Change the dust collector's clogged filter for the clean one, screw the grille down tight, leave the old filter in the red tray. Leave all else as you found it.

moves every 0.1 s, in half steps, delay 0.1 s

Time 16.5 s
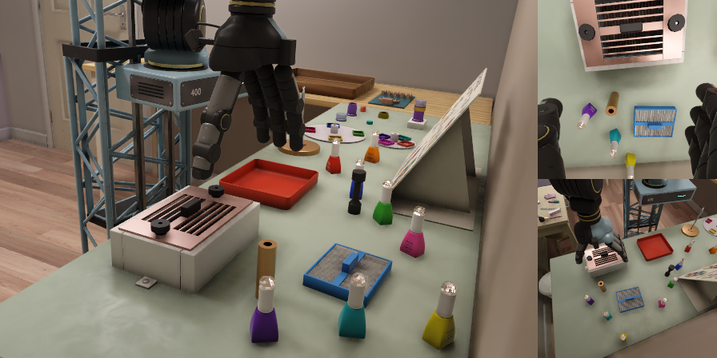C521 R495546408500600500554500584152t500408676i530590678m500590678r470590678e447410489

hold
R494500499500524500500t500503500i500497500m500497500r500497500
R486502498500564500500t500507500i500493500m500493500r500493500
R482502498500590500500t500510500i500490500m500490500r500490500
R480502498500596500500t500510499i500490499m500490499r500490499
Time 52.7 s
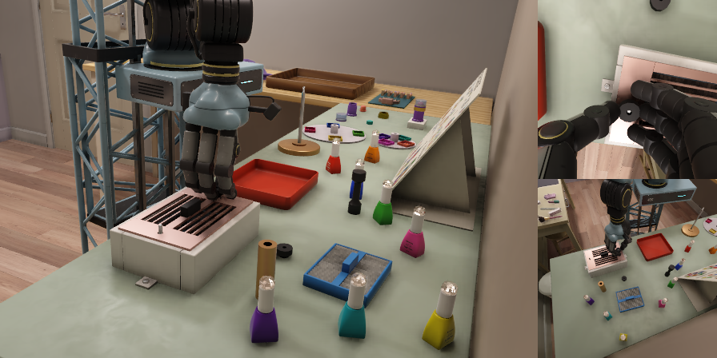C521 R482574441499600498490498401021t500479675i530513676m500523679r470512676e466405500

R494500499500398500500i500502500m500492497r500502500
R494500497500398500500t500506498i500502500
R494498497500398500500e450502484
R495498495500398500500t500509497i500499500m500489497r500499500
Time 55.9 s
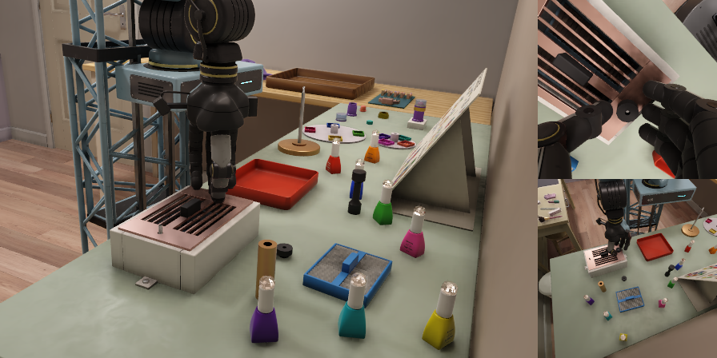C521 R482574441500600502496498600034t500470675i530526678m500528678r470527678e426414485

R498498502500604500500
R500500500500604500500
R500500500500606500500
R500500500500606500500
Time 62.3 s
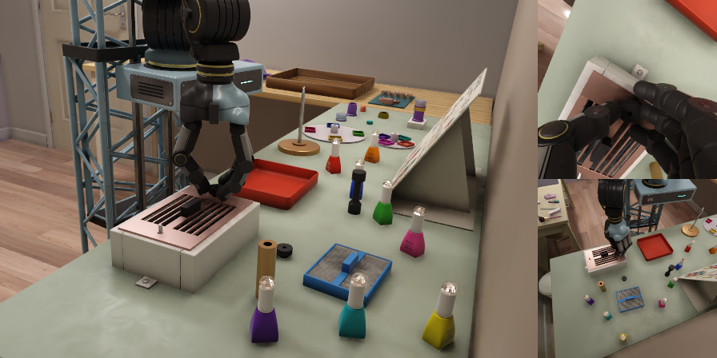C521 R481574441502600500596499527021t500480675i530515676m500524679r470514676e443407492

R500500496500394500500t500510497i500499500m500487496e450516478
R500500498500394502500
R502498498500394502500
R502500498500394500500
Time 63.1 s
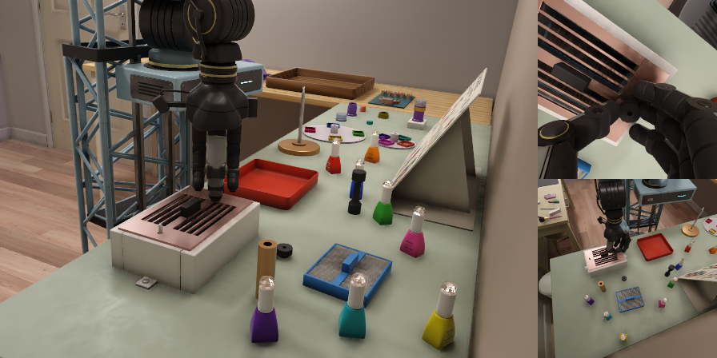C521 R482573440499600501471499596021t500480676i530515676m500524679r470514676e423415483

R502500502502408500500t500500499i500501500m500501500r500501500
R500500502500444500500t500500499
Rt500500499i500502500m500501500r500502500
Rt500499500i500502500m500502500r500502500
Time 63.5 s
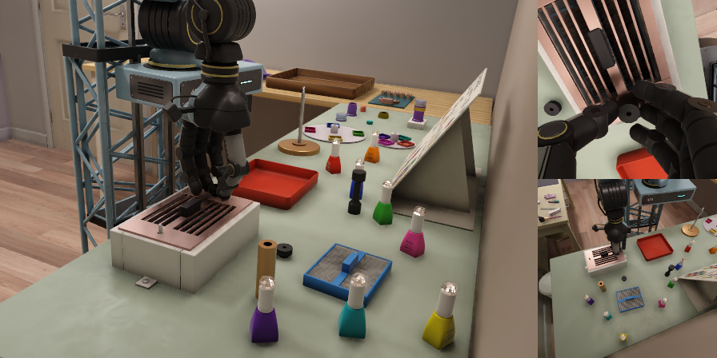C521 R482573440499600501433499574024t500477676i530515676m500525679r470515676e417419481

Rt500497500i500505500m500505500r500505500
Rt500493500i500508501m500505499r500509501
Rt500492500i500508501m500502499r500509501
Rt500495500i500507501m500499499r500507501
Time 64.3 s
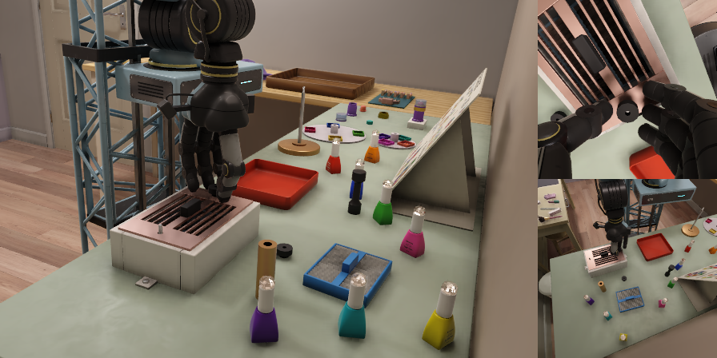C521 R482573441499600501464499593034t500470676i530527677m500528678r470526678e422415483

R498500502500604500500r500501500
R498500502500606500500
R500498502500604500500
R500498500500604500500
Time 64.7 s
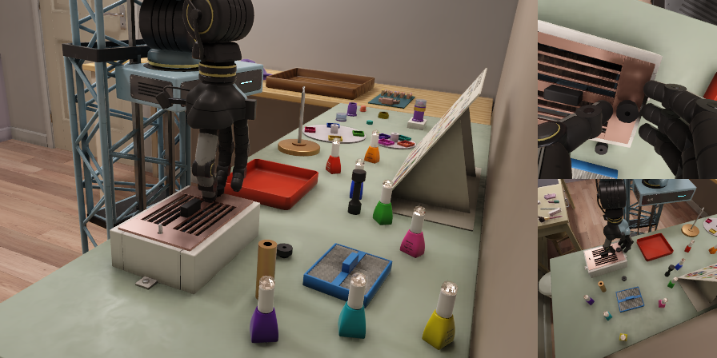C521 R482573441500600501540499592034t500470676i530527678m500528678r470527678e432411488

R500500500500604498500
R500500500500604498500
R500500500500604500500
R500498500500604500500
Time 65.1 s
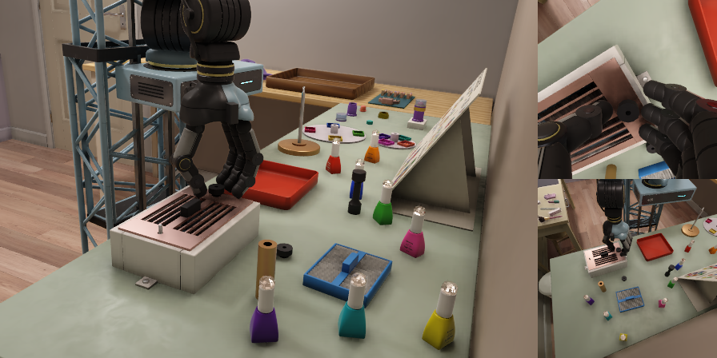C521 R482573441502600501593498536034t500470676i530527678m500527678r470527678e441408492

R502500502500604500500
R500500500500604500500
R500500500500604500500
R500500500500604500500
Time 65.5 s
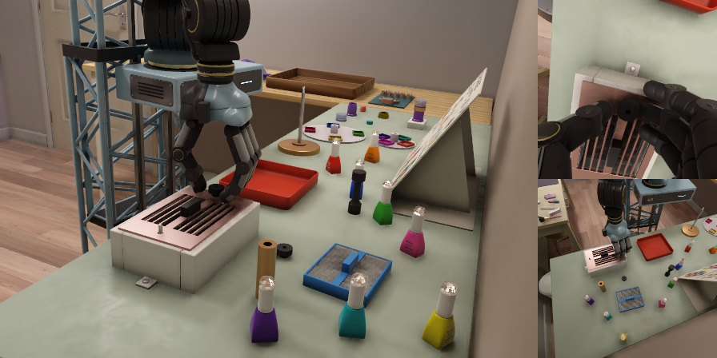C521 R482573441502600499591498459034t500470676i530527678m500527678r470527678e451406495

R500500500500602500500
R500498500500600500500
R500498500500598500500
R500500500500598500500e535498512
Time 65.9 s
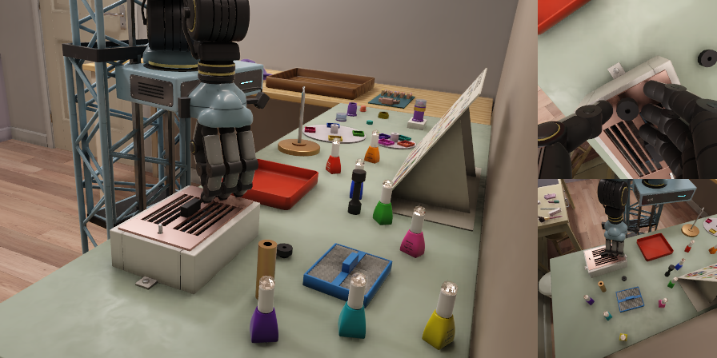C521 R481573441501600498538498408034t500470676i530527678m500527678r470527678e460405498

R500500500500600500500
R500500500500600500500
R500500500500602500500
R500500500500602500500
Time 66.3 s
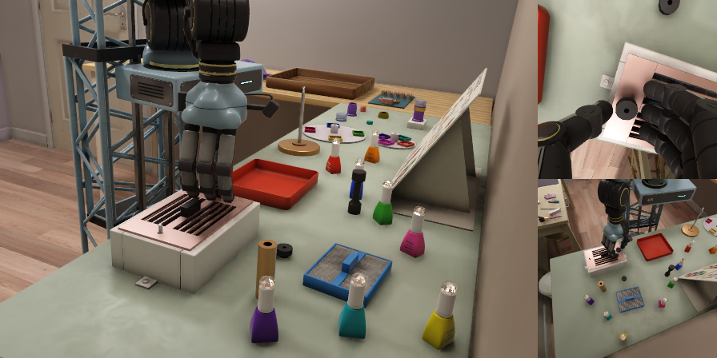C521 R481573440500600498464498407034t500470676i530527678m500527678r470527678e468406501

R500500500500604500500
R500500502500604502500
R500500502500604502500
R500500500500604500500
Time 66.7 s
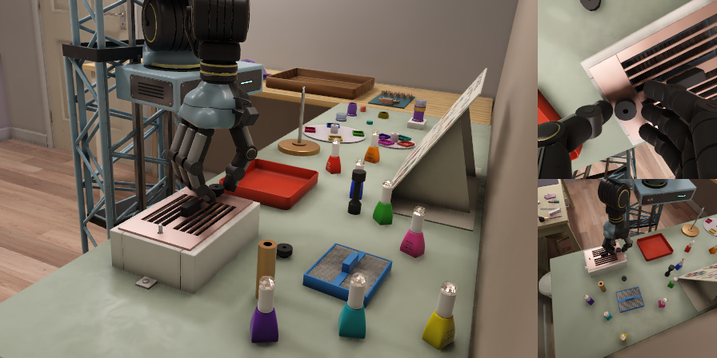C521 R481573441498600499409498459034t500470676i530527678m500527678r470527678e477407504

R500500500500604500500e537508509
R500500500500604500500
R500500500500604500500
R500502500500604500500
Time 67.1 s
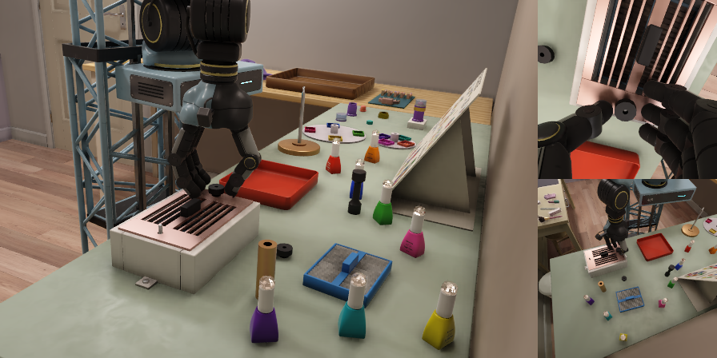C521 R481573441498600501407498536034t500470676i530527678m500527678r470527678e486409506

R500502500500604500500t500503500i500497500m500497500r500498500
R500502498500604500500t500505500i500495500m500495500r500496500
R502500498500588500500i500495500m500495500
R502500498500548500500t500505500i500495500m500495500r500496500
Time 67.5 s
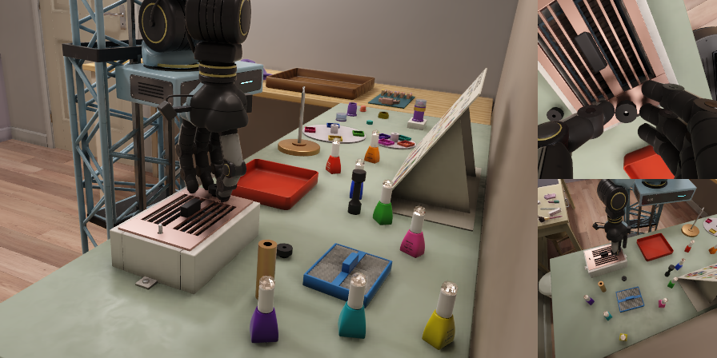C521 R481573440499600501456499590027t500474676i530523678m500524678r470524678e495412508

Rt500505500i500495500m500495500r500496500
Rt500499500m500500499r500496500
Rt500501500i500499500m500499500r500501501
R500500500500484502500t500504499i500499499m500497499r500501500
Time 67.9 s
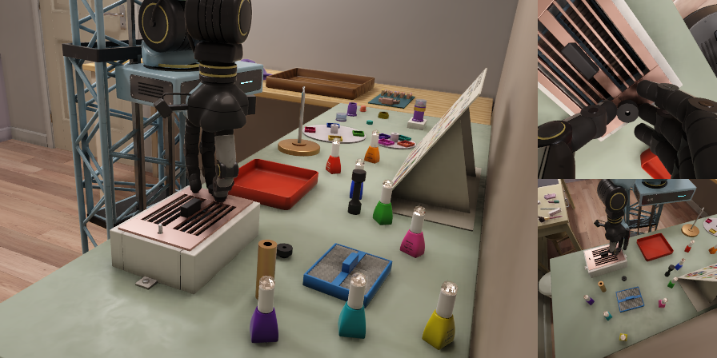C521 R481573440499600501461499592025t500475676i530519678m500523678r470521678e496412508

R500500500500444502500t500507498i500498499m500495499r500499499
R500500500500408500500t500509497i500497498m500494498r500497498
R500500500500396500500i500498499r500497499
R502500502500396500500i500498500m500494499e449484488
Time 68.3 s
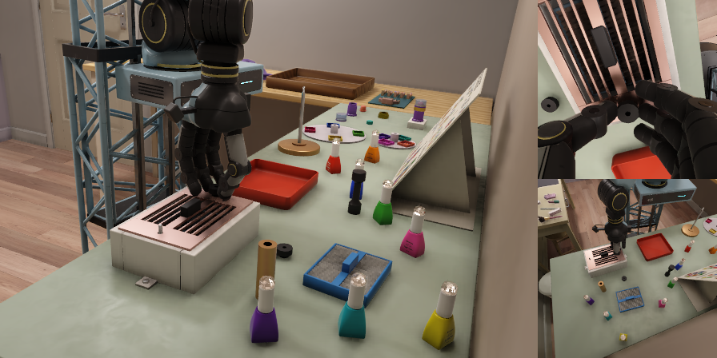C521 R482574440498600501417498556022t500477676i530517677m500522678r470519677e490410507

R502500504500394500500
R498498504500394500500i500499500m500493498
R498500504500396500500
R498500504500396500500
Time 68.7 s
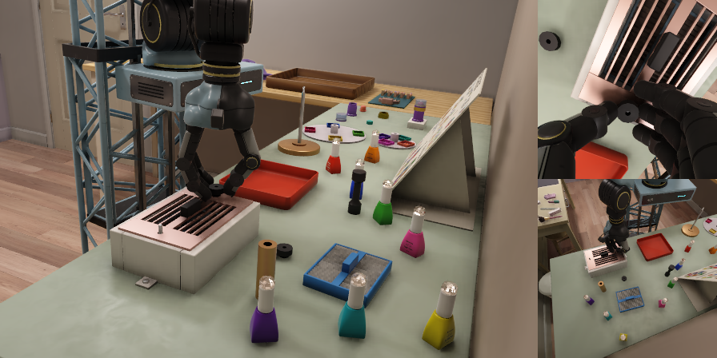C521 R482574440498600499402498481022t500477675i530516677m500522678r470518677e480407504

R498498504500396500500r500499500
R498498504500396500500
R496500503502396500500
R496500503502398500500
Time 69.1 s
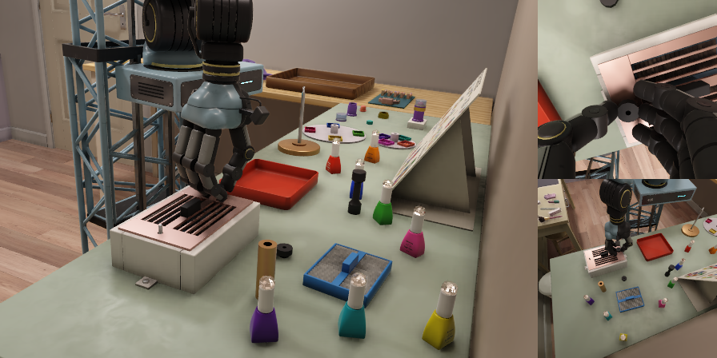C521 R482574441499600498444498417022t500477675i530515677m500523678r470518677e471406502

R496498503500400500500
R494498501500402500500e451496486
R494500501500402500500
R494500499502400500500m500492498
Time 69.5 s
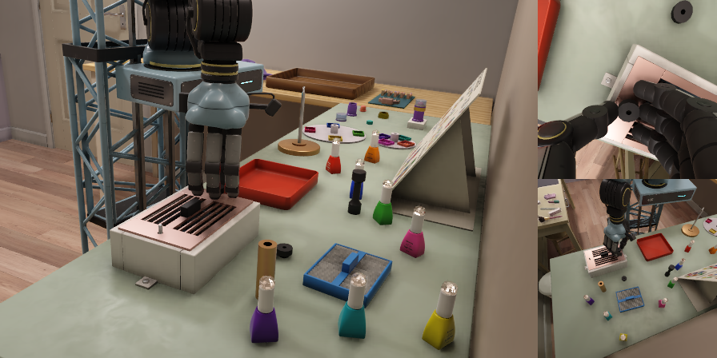C521 R482574441500600498515498401022t500478675i530515677m500523678r470518677e462405499

R494498499502400500500
R494498499500400500500
R494498499500400500500t500506498
R496500498500400502500i500499500
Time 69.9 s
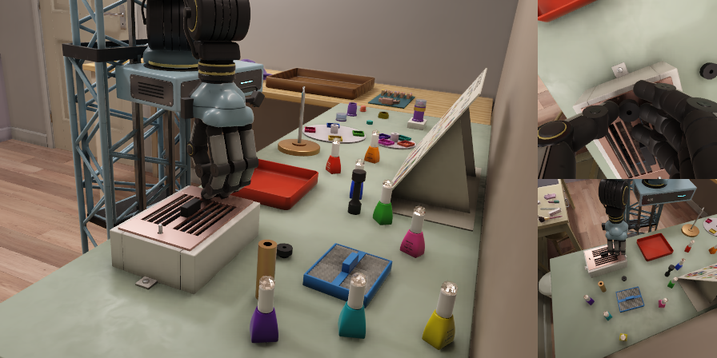C521 R481573441501600498579498439022t500478675i530515677m500524679r470518677e453405497

R496500498500402502500m500490497
R496498498502400500500
R496500498502396500500
R498500496502396500500e448512480
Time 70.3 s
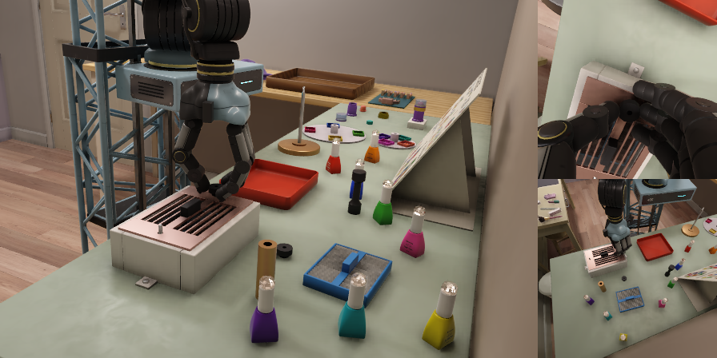C521 R481573441502600500599498510022t500479675i530515677m500524679r470518677e445407493

R498498498500396500500
R498500498500396500500
R500502498500396502500
R500502498500396502500
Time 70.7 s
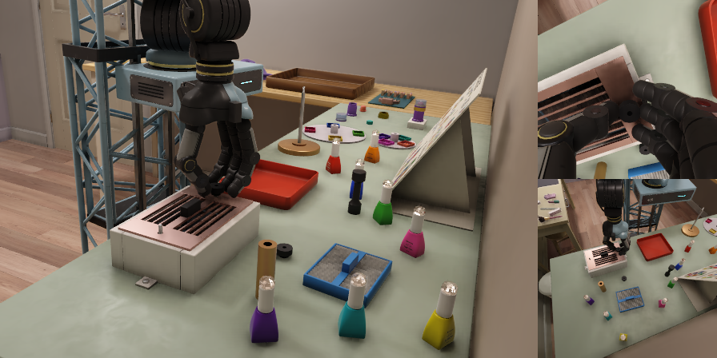C521 R481573440501600501563499578022t500479675i530515677m500524679r470518677e435410489

R502500500500396500500
R500500500502396500500e447522475
R502500500500396500500
R502500500500396500500
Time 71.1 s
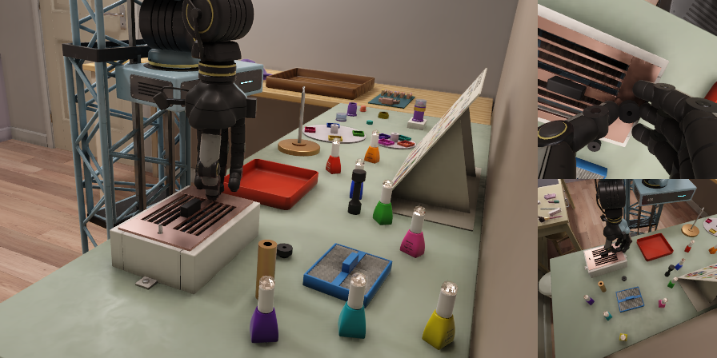C521 R482573440500600501490498599022t500478675i530515677m500524679r470518677e424414485

R502500502500398502500
R502496502500410502500
R502478502500450500500
R508460503500492500500
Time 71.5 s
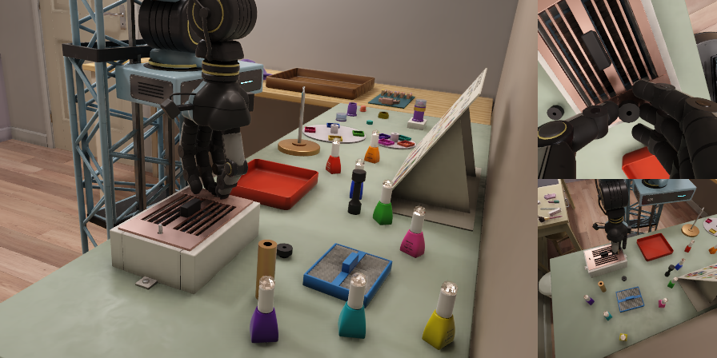C521 R482571440498600501435498576022t500478675i530515677m500523679r470518677e417417483

R534458506500518500500t500504499i500501500
R561468509500528500500t500502500i500502501m500492498r500501501
R589480513500536498500r500502501e556496491
R603492515500542498500t500503499i500501500r500501500e565504478
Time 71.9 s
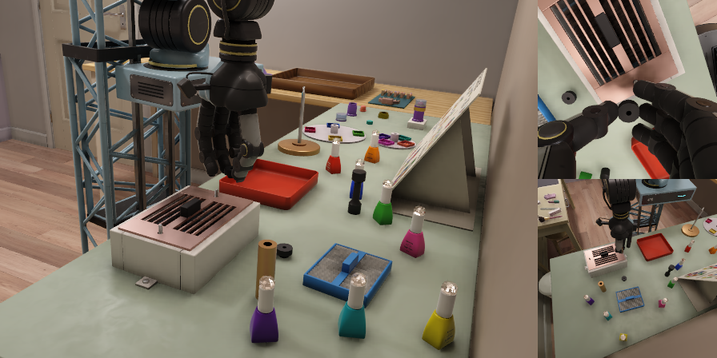C521 R494564442499600501450499586022t500477676i530516677m500523679r470519677e425414485

R603508515500542500500t500505499e567516466
R595522516500538500500t500506498i500499499r500499499
R581542512500538498500t500507498m500492498
R557572509500542498500i500499500m500491497r500499500
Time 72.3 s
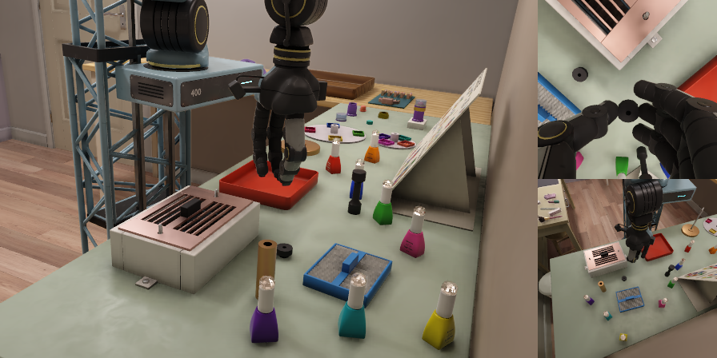C521 R514569445499600501478498598022t500477676i530516677m500523679r470518677e440418477

R536594504500540498500t500507498i500499500r500499500
R514594502500534498500
R502574500498524500500t500504499m500495498
R498548500t500501500m500499500r500501500
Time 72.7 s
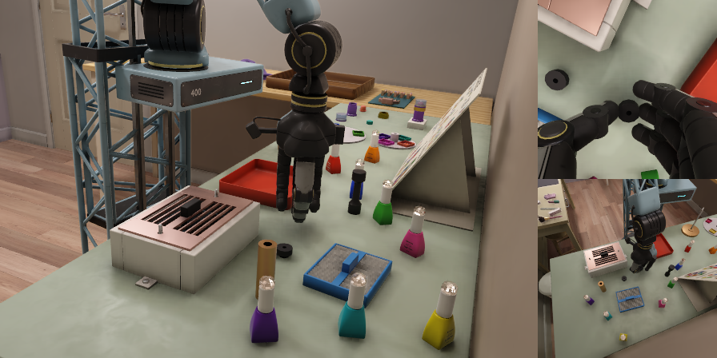C521 R519588446499600502503498600022t500478676i530515677m500523679r470517677e453426468

R498526502t500499500i500501500m500501500
R498510502t500499500i500502500r500502500
Rt500498500i500503500r500502500
R500502500500500500500m500501500r500502500
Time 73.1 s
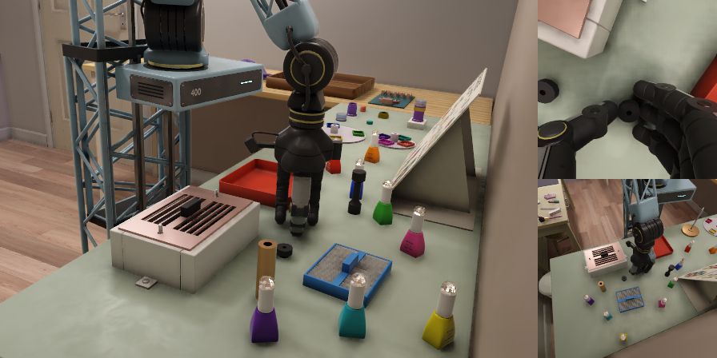C521 R519591446500600501504499600025t500477676i530516677m500525679r470519677e455428467

Rt500495500i500505500m500505500r500505500
Rt500493500i500508501r500506501
Rt500492500i500508501m500505499r500506501
Rt500493500i500506501
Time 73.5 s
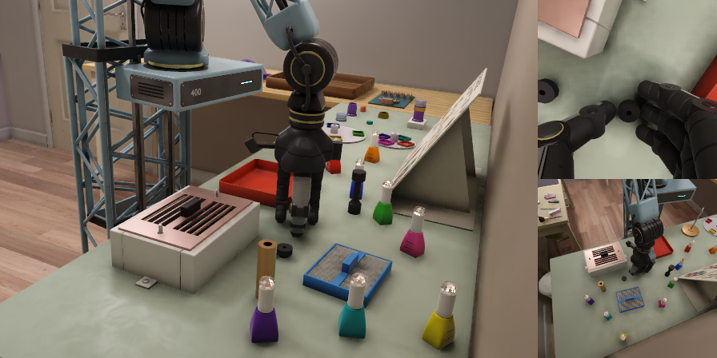C521 R519591446500600501504499600033t500472676i530523677m500528678r470525677e455428467

Rt500494500
R500498500498500500500m500498500
R500494500498502500500t500499500i500499500m500499500r500499500
R500474500498510500500t500503500i500496500m500496500r500496500
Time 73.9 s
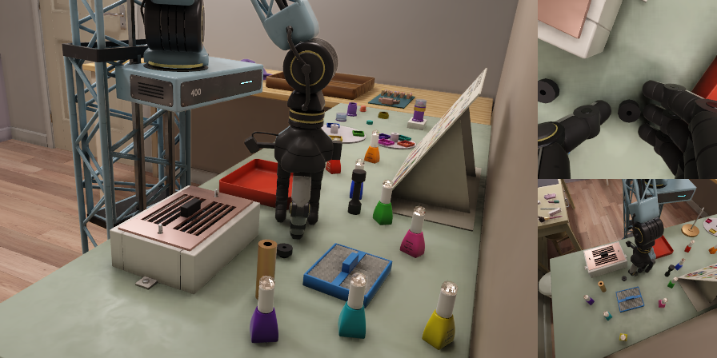C521 R519591446500600500505500600038t500467675i530526678m500529678r470526678e456427468

R500450500500524500500m500495500
R496418500500552500500t500504500
R491400495500576500500t500504500m500495500
R466402482502588498500t500504500
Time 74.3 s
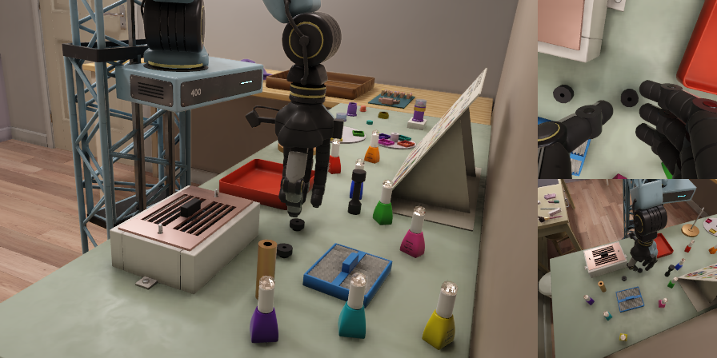C521 R518575445500600500540500592029t500471675i530522678m500524678r470522678e453416480

R438422466502592498500t500504500
R409452453502594498500t500499500i500501500m500501500r500501500e462466548
R396476447502594498500t500502500i500498500m500499500r500499500e464480530
R388492442502594498500t500500501i500499500r500500501e472488519
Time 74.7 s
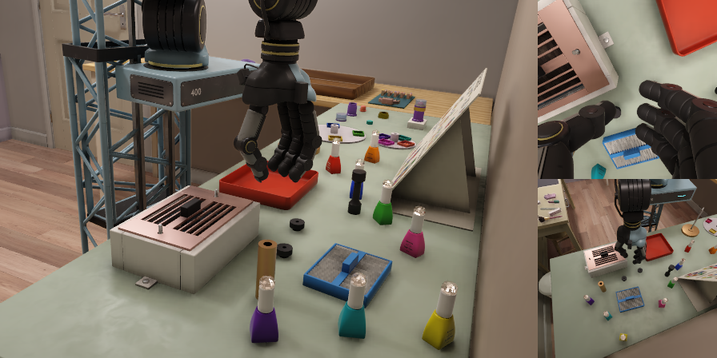C521 R500563436502600500589498545026t500473675i530522678m500523678r470523678e445408492

R388500442500596500500t500501500i500500501m500499500e478494511
R394510447500592500500t500505498i500498499m500497499r500498499
R405518452500584500500t500502500i500500501m500500501r500499500
R436534466500564500500t500503499i500498499m500499499r500498499
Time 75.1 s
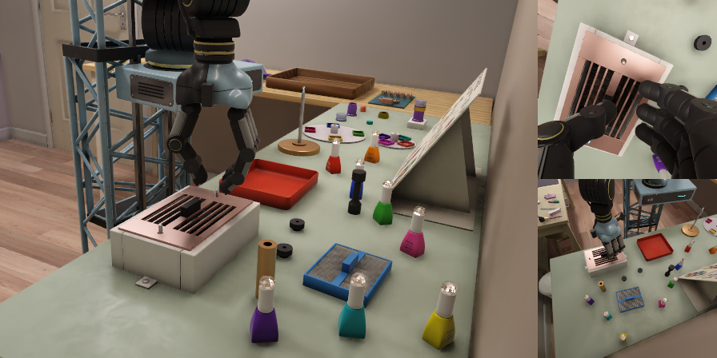C521 R478565425503600500597497478021t500476675i530521678m500520678r470521678e441408492

R468546482498542502500t500499501i500500501m500500501r500500501
R489542495498520502500t500502501i500496500m500496500r500496500
R498528500t500503501i500496500
R500514500i500495500m500495500r500495500
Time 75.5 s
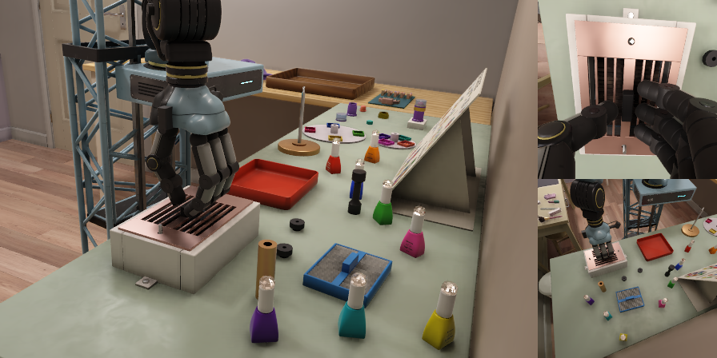C521 R473573422502600499591497459017t500477676i530518678m500518678r470519678e442411486

R502504500500500500500t500505500i500495500m500495500r500495500
Rt500505500i500495500m500495500r500495500
Rt500505500i500495500m500500499r500495500
Rt500500499i500495500m500500499r500495500
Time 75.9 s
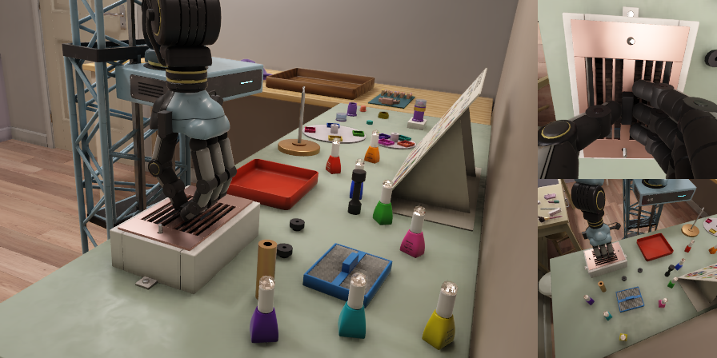C521 R473574422503600499591497459011t500482676i530513678m500516679r470513678e443412486

R498500500t500499500i500495500r500495500
Ri500495500r500495500
Rt500504499i500499499r500500499
Rt500507498i500498498m500497499r500500499
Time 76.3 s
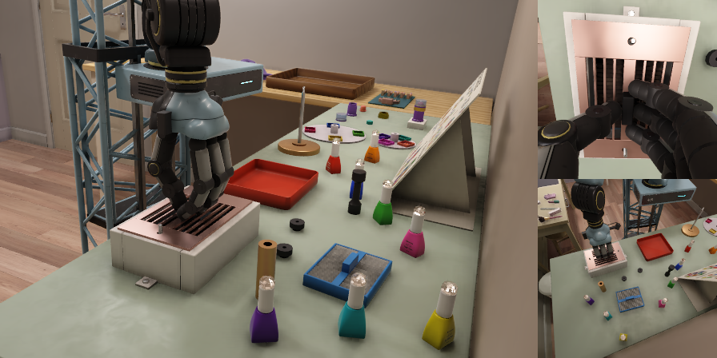C521 R473574422503600499591497459012t500482676i530509678m500517678r470509678e442412486

hold
Rt500506498i500498499m500496499r500499500
Rt500507497i500497499m500495498r500498499
R500496500m500494498
R502490500
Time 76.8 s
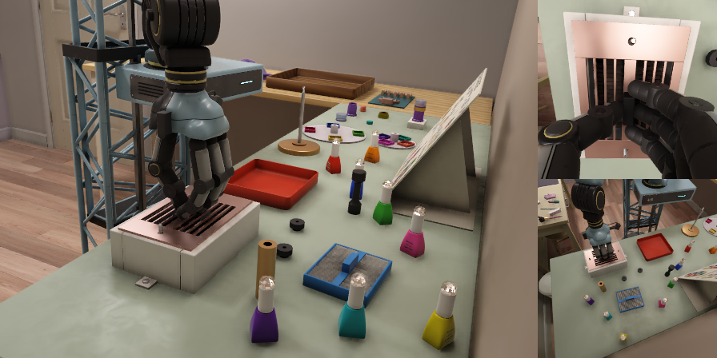C521 R473574422503600499591497459010t500484675i530509677m500517678r470508677e442411486

R502474500
R498456498500504500500t500506498m500493498
R489448478500526500500
R477452455500552500500t500507498r500499500
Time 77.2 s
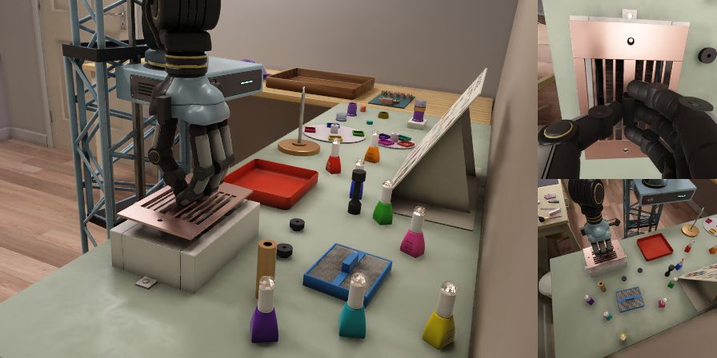C521 R472566421502600498587497452009t500484675i530508677m500517678r470507676e442408491

R463468425500574500500t500508497i500497499m500491497r500498500
R453482404500590500500t500509497
R448492395498596498500
R447498393498596500500t500509496m500490496r500498499
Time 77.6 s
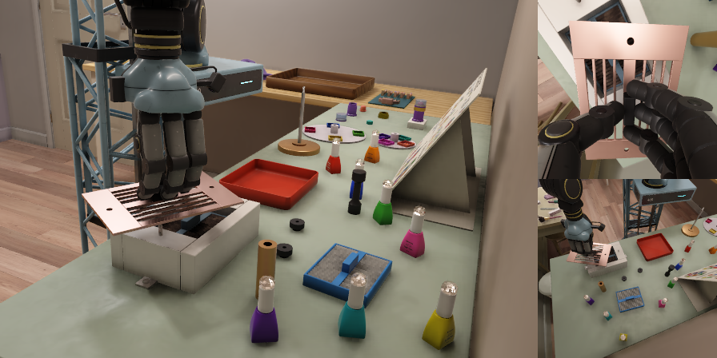C521 R463561402502600497542497409009t500485675i530507677m500518678r470506676e445412486

R446504395498594500500m500489496e517542442
R450516397498592500500e518548438
R455538410498584502500e522556434
R463562427498570502500
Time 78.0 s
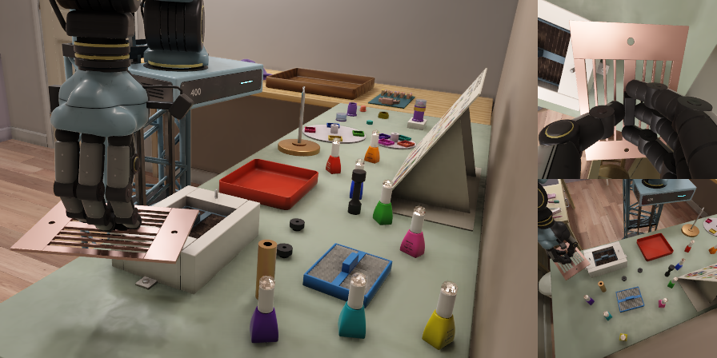C521 R452564380499600497476497403009t500486675i530507677m500518678r470504676e449422472

R478586453496542502500
R490598481
R498586498
R500566502t500507498i500499500m500491497
